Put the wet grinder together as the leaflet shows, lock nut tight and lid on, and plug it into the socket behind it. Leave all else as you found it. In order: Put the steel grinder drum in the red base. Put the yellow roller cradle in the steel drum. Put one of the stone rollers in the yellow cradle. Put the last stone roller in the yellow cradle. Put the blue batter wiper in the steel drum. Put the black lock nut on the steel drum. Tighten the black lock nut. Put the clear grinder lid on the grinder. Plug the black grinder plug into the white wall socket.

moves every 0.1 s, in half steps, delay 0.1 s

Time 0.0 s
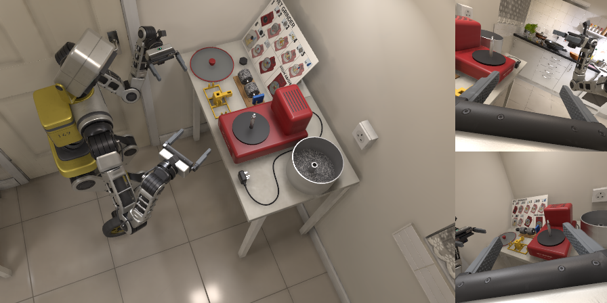C562 R493795415559507581581502441110e437859361 L467816500555514417418488444110e414869515

hold
R500496500 L500496500
R500486500e500486500 L500486500e500486500
R500472500e498472502 L500472500e498470500
R500458500e500458500 L500458500e500458500
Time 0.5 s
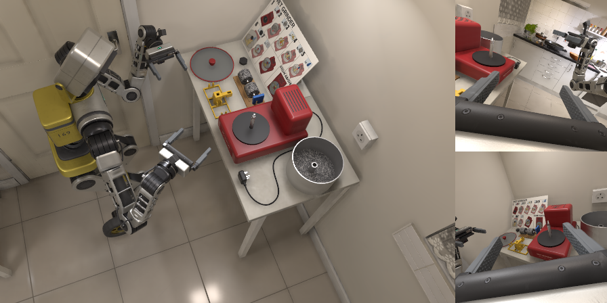C562 R493793415559507581581502441110e437857361 L467813500554514417418488444110e414868515

R500450500e504450496 L500450500e506452502
R500448500e504450496 L500448500e506452502
R500452500e502452498 L500452500e504454502
R500456500e500456500 L500456500e500458500
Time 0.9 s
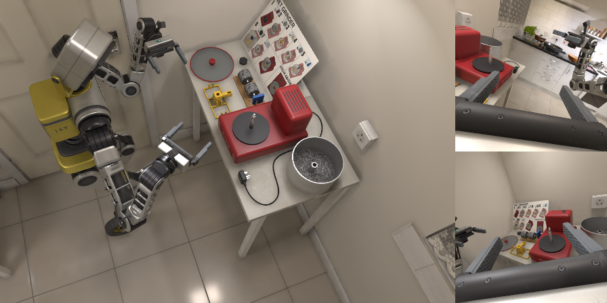C562 R493782415559507581581502441110e438847361 L467803500554515417418488444110e415858515

R500458500e500460500 L500460500e498458500
R500460500e498460502 L500460500e498460500
R500460500e498460502 L500458500e498458500
R500458500e500458500 L500456500e500456500
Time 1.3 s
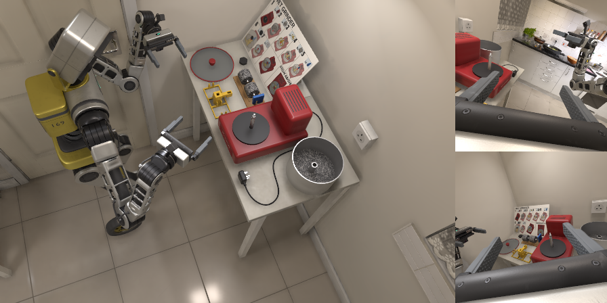C562 R493775415559507581581502441110e438838360 L467795500554515417418488444110e415849515

R500458500e500458500 L500458500e500458500
R500460500e500460500 L500460500e498460498
R500468500e496466504 L500468500e494464496
R500482500e494480506 L500482500e492476496
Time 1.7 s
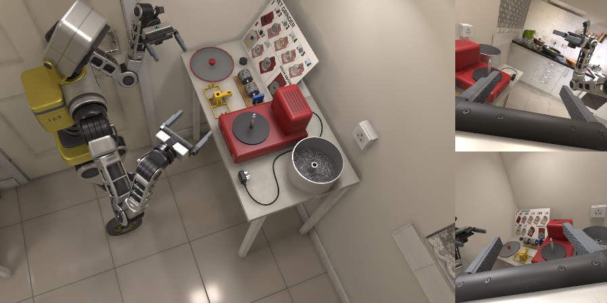C562 R493765415559507581581502441110e438829361 L467785500554514417418488444110e415840515

L500494500
hold
hold
hold
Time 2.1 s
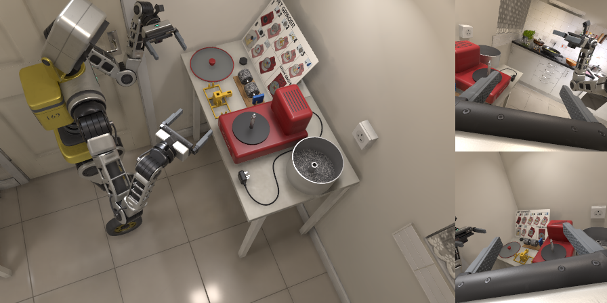C562 R493764415559507581581502441110e437827361 L467784500555514417418488444110e414837515

hold
R500498500
Le494506520
hold
Le494504516
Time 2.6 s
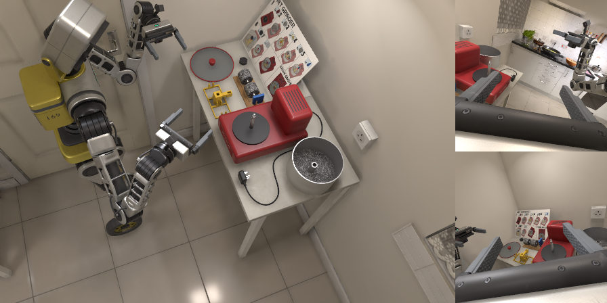C562 R493763415559507581581502441110e437827361 L467784500555515417418488444110e413837516

hold
hold
hold
B501500498
B502500493
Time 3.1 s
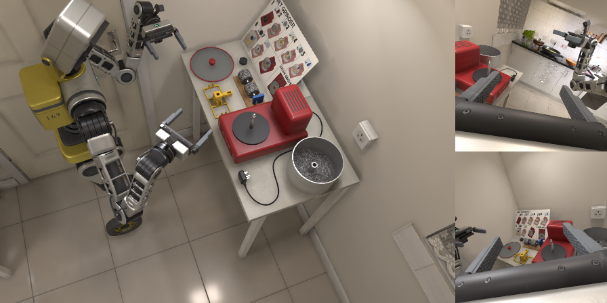C562 R493763415559507581581502441110e437827361 L467784500554515417418488444110e412838518

B504500486
B506500478
R500500498 B507500471
B509500465
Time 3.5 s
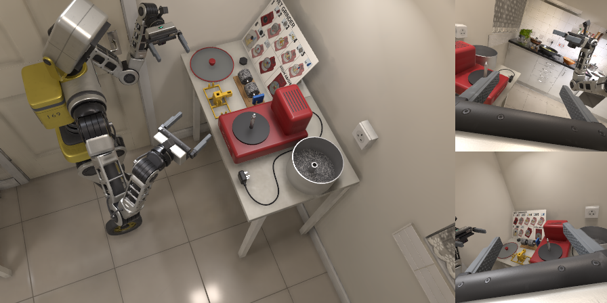C562 R493763411562507578578502438110e435827360 L469784497551514415416488447110e416838517

L500500498 B511499459
B513499453
B514499448
B516500442
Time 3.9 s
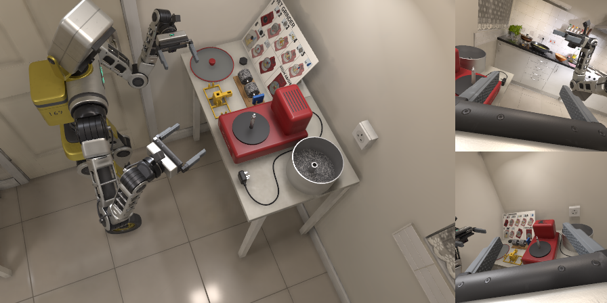C562 R490763397572507569569502428110e426827355 L479784485539515409410488459110e427838513

B517499437
R500500498 B518499432
B519499428
L500498498 B520499424
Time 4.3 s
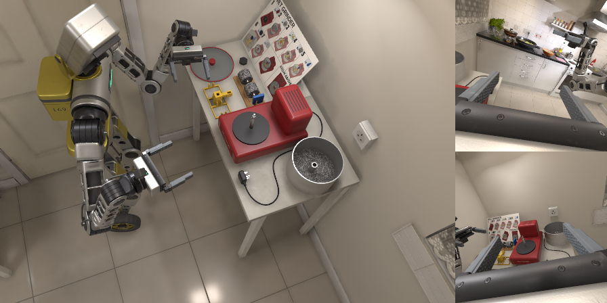C562 R483763379584507554554502416110e413827350 L489784468521515403403488477110e442838506

B521498421
B522498419
B523498417
B523498415
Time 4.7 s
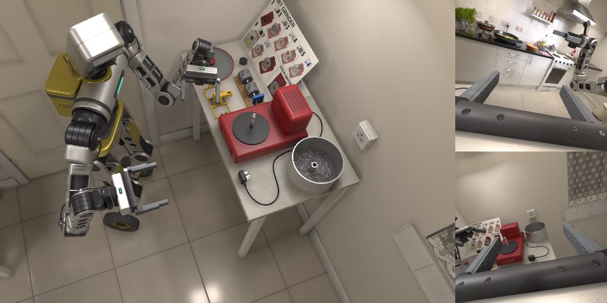C562 R469763359594507533533502406110e395827347 L496784444498515401401488500110e459838492

B523498413
B523498413
L498500500 B523498414
B523499414
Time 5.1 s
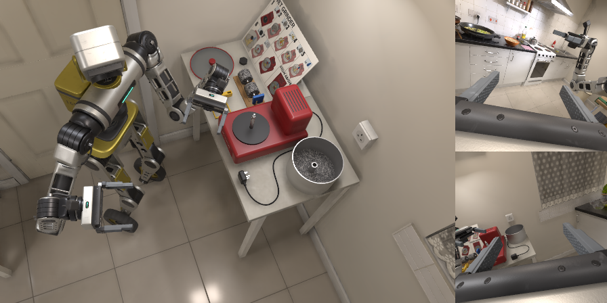C562 R450763341599507508508502400110e375827349 L497784417473515405404488526110e474838472

B522499415
B522498417
B522498420
B521498423
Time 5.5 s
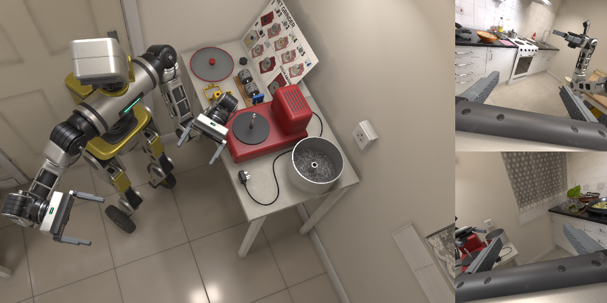C562 R427763330598507483483502401110e357827355 L491784391450514415413488549110e483838450

B520499426
B519499430
B517499434
L502500500 B516499439
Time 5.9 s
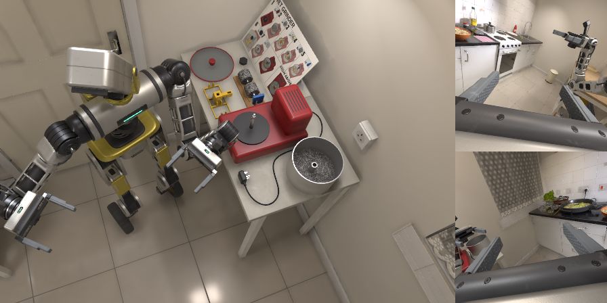C562 R406763324592507462462502407110e342827365 L482784370433515427426488566110e487838430

B515499444
B514499450
R502500500 B512500456
B510500462
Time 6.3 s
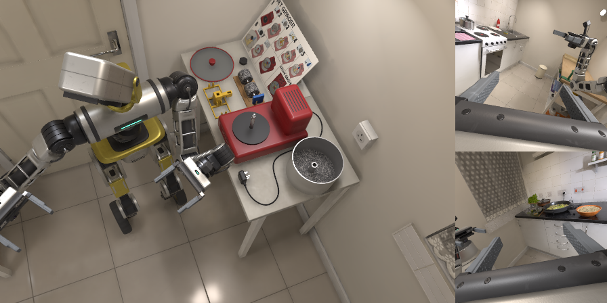C562 R390763323585507448448502415110e333827374 L472784356422515439437488577110e486838414

B508500468
R502500500 L502500502 B507500474
B505500481
B503500489
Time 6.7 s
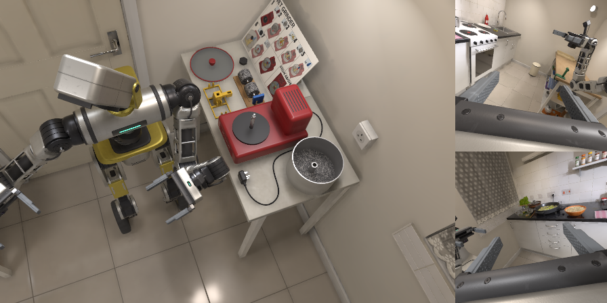C562 R381763324581507441441502419110e328827380 L466784350417515446444488582110e484838404

R502500500 B502500496
B508500499
B521500500
B537500500
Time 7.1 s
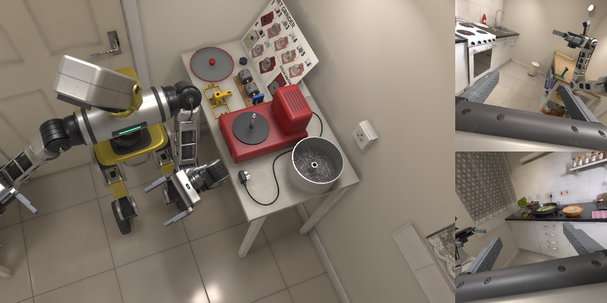C562 R380763323579506440439501421110e327827380 L465783348416514447446488583110e484838402

B549500500
B557500500
B560500500
B559500500
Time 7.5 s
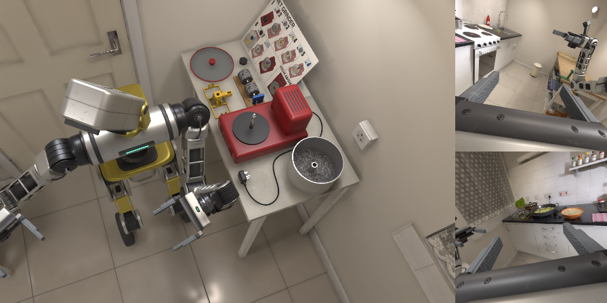C562 R389763303579507440439502420110e335827363 L474784328416515447445488583110e492838385

B553500500
B543500500
R498498504 B530500500
B515500500
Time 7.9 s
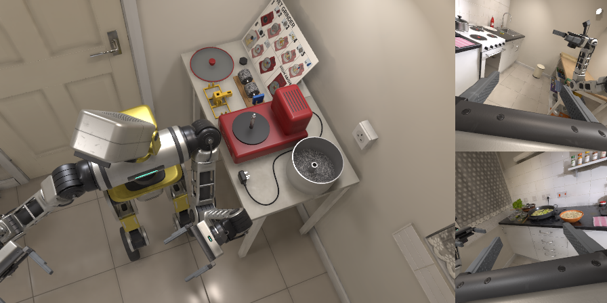C562 R398763283579507440439502420110e345827342 L483784308416515447446487583110e502838364

B503500502
B498500507
B499500515
B500500522
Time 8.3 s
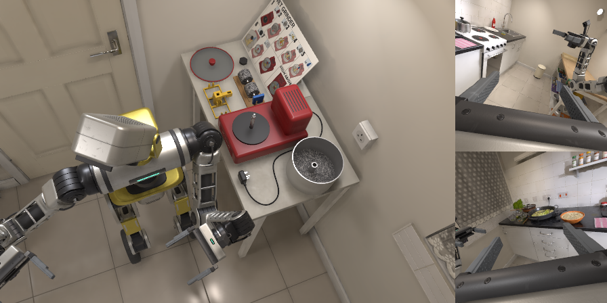C562 R400763281580506441440502420110e347827338 L485783308417514446444488582110e504838361

B501500529
R502500500 L502500502 B501500535
B500500542
B500500548
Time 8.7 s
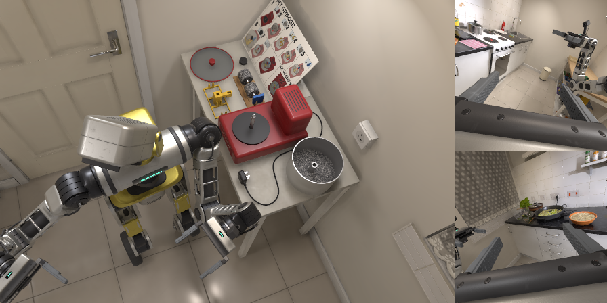C562 R409763278585507447447502415110e352827330 L492784310421514440438488578110e507838366

B500500553
B500500559
B500500564
B500500569
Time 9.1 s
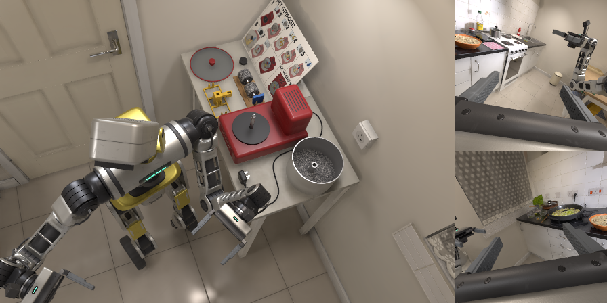C562 R432763273593507463463502407110e363827317 L507784320433515427425488565110e511838376

R502500500 B500500572
B500500576
B500500580
B500500582
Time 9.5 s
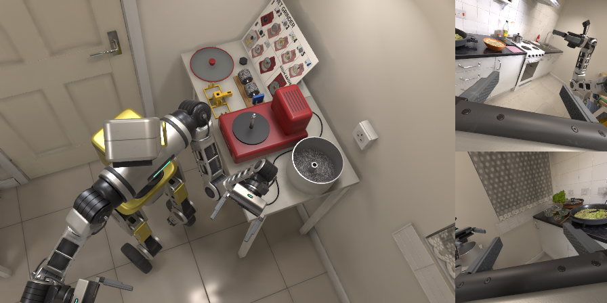C562 R456763273598507481481502402110e383827301 L521784333448515416414488550110e514838390

B500500584
L500500502 B500500585
B500500587
B500500587
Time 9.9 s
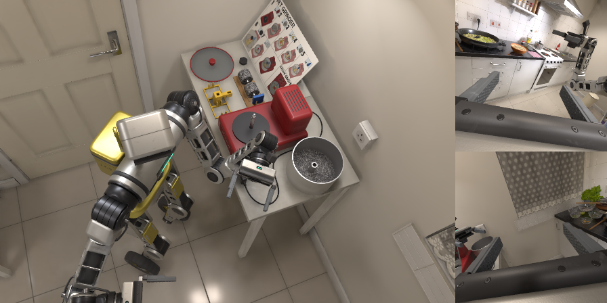C562 R487763279600507506506502400110e409827288 L535784354471514406405488528110e515838407

B500500586
B500500585
B500500584
B500500582
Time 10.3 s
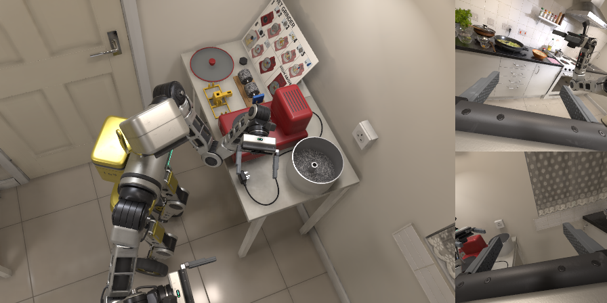C562 R516763293595507531531502405110e438827283 L543784378496514401401488503110e510838424

B500500579
B500500576
B500500572
B500500568
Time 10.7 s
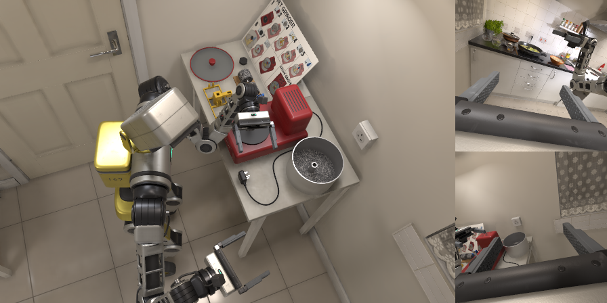C562 R541763315584507555555502416110e466827284 L546784404522514403404488477110e503838439

L500500498 B500500563
B500500558
B500500553
R498500498 B500500547
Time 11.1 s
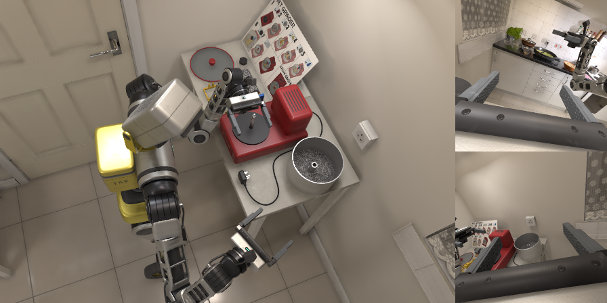C562 R555763334572507569569502428110e487827290 L543784422539514409409488459110e494838449

B500500541
B500500534
B500500528
L502500498 B500500521
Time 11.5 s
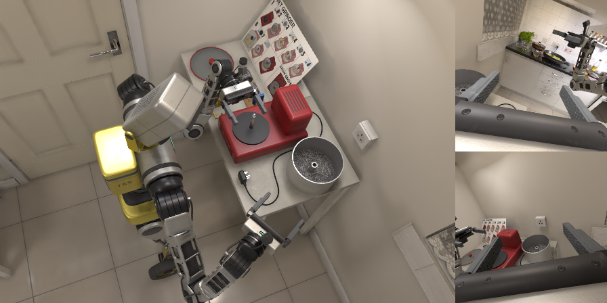C562 R561763347564507577577502436110e500827296 L540784433549514414415488449110e487838454

R500500498 B500500514
hold
hold
hold
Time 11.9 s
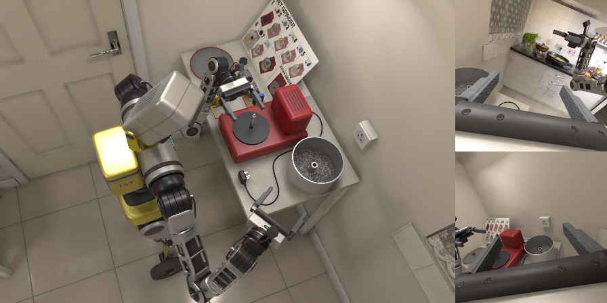C562 R563763351561507579579502439110e505827298 L539784436552514416417488446110e485838456

hold
hold
R514540464494502508500 L560510516526472484500e490506554
R528580430486504516500 L618520536552444468497e488504576
R534592424484506520500 L632522554568436458500
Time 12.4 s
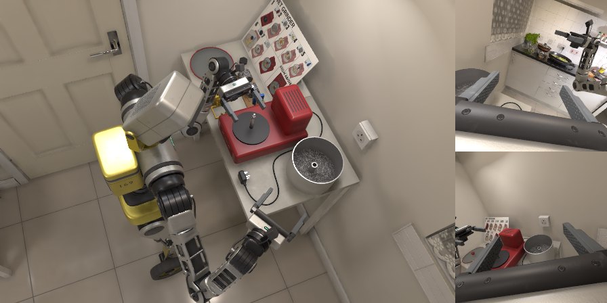C562 R564766348562509578578502438110e504828299 L543784437558518421420495440110e484838460

R532584440484506520497 L612510566574442454500
R532576468484506520500 L588492574580446452500
R536568498484506520493 L570478576584450452497
R540560534482508520500 L550462572586456452500
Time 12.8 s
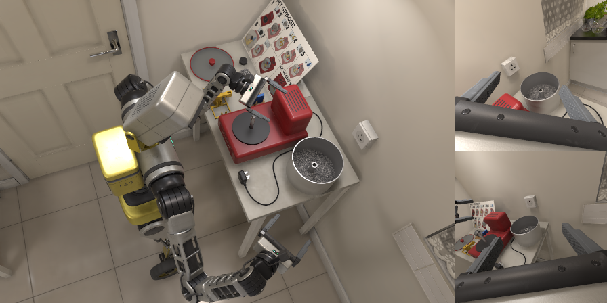C562 R571784336562527574575506435107e499830299 L567786450591524465458552426107e483837471

R542554564482508520493 L534448566588460452500e492488550
R544544592484508520500 L516434556590462454500e492486550
R544536608484508520494 L504426544590466456500e492484546
R540530606486508516500 L494426528584472460500e490486542
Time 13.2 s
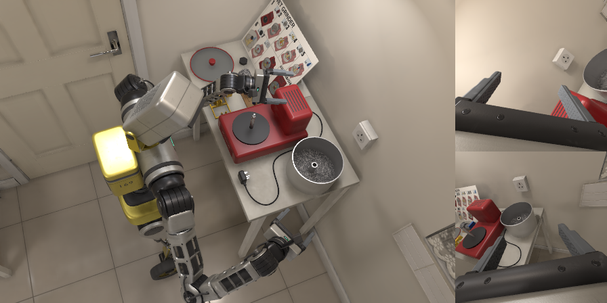C562 R580796348560545566571508430094e501824295 L575776464600500504501595470104e482834481

R536526600486506514500 L486430516576476462497e490486540
R528520580490506512494 L482444506562480470500e490488532
R518512550494504508500 L486464500540486480500
R510506532498502504500e522436496 L490476496526492488500
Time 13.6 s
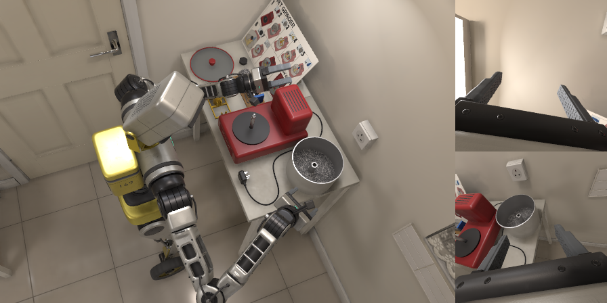C562 R588802368557558558567508426082e512803289 L573762468594469513527592528101e480831489

R510506524498502504500e520454502 L492482494520496490500
R510506524498504504500e524478510 L492482496520494490500
R510506524496502502500e528502516 L492484496520494490500
R510508526496502504500e534528524 L492484494522494490500
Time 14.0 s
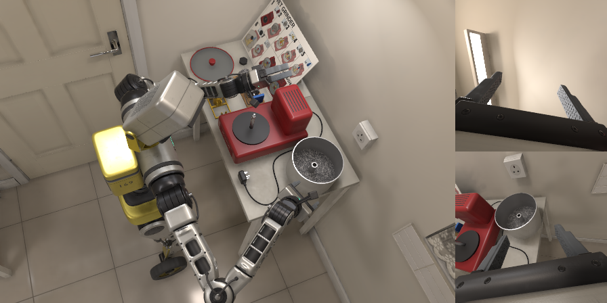C562 R589804373556561556565509425082e517793289 L571758467591460512532584543101e479830491

R510506526496502504500e540538536 L492482494522494490500
R510508528496502504494 L490482496522494490500
R518516548494504508500 L480472486540490482500
R532524580490506514489 L464456470568482470497
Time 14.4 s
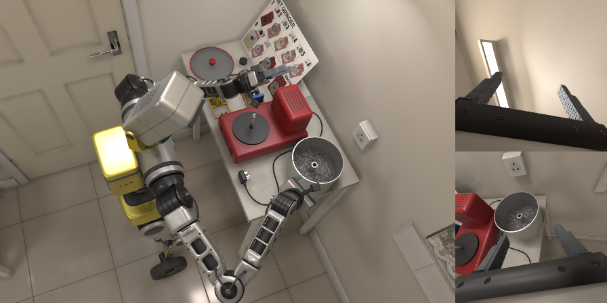C562 R591805379555564553564508423082e525800296 L569754466587452509535574558101e478829493

R540530608486508518500 L456454456586478464500e482476544
R540532616482510518494 L450464446592478462500e478472548
R540532614482510516500 L448480438596480460500e476478542
R544536612484510516496 L450498434598480462500e476484534
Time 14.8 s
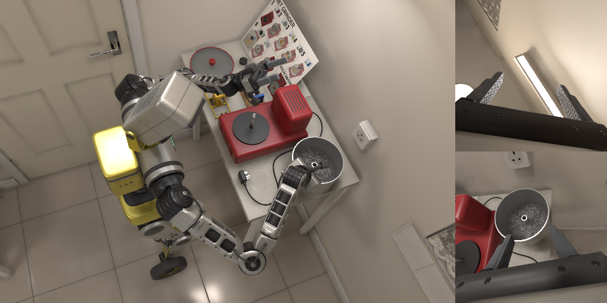C562 R599811400549576543558508419064e543808322 L560745457573433486535518592098e475825501

R546548602484510516500 L456518438598480464500
R548560582484510516500 L458534444598482464497
R550578554484510516500 L462552454598484466500
R552596532484510516500 L466568464598484470500
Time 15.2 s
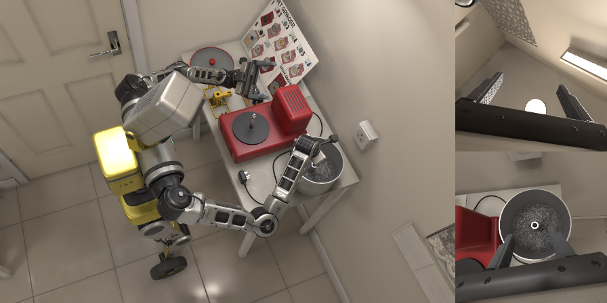C562 R608821422542586529552503415060e551805350 L550748444560440447516444582095e470823507

R540582514488508512500 L472582480600486472500e468478534
R518542504 L478592500602486474500e464464544
L480598522604488478500e458450550
R500502496500500500500 L482602546604488484497
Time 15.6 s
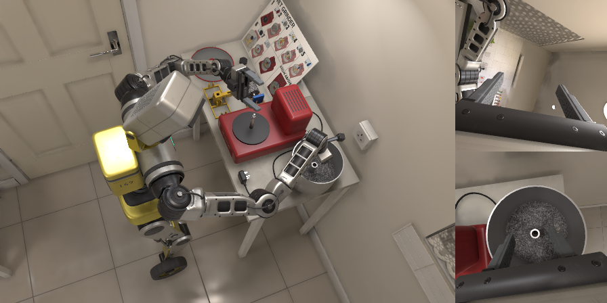C562 R616835427536591519547500412060e551803362 L544765440559478422493403523095e463820513

L480602574604486490500
L478600600604486494500
L472588620602486500500
L466572632594486506500
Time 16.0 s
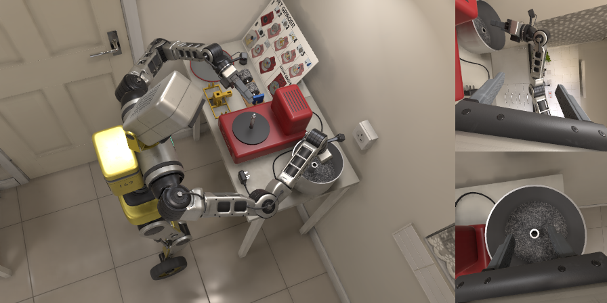C562 R616836426536591519548500412060e551803362 L541783452566525429486411456092e450806524

L460554640586484510500
L452540642580482514497
L440524640574480518497
L432510638568480522500
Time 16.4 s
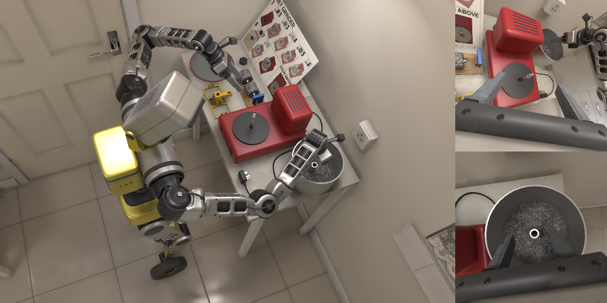C562 R616836426536591519548500412060e551803362 L531799484569568474499465406089e437794529

L446502602550484518500
L474500546
hold
L502500498500500500500
